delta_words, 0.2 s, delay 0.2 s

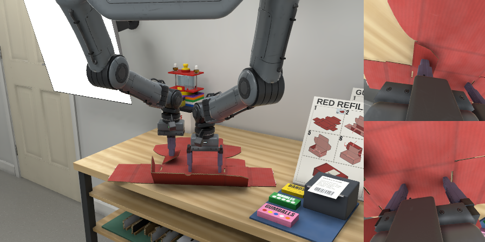R 70 573 1255, 0 100 0, 100 0 -10, 94. L -49 547 1349, -1 100 0, 99 1 -11, 0. Base. Camera 588, -1 30 95, 100 2 0

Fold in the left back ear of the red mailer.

R right 2 down 13 near 7 tipaway 0 open 1 L right 6 down 15 near 3 tipaway 0 B500500500
